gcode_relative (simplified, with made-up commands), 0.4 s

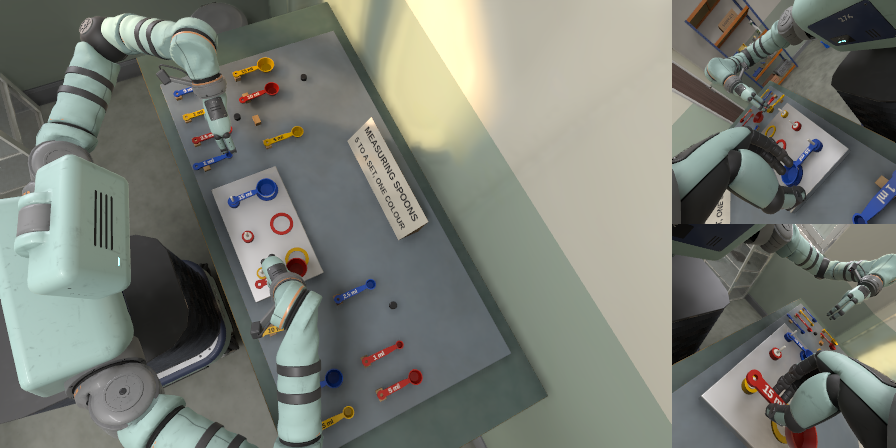R 468 -124 97, -1 -1 -100, 0 100 -1, 9, tips 13 28 104, 18 50 105, 3 50 105. L 481 189 150, 0 0 -100, 4 100 0, 25, tips 12 -21 104, 18 -58 105, 3 -58 106. Base. Camera 477 -267 898, 19 24 -95, 90 -42 8

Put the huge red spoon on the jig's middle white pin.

T1 G91 G1 X9.8 Y85.8 Z0.3 A0.0 B0.0 C0.0 S0.0
T2 G91 G1 X0.2 Y0.3 Z-0.2 A0.0 B0.0 C0.0 S25.0
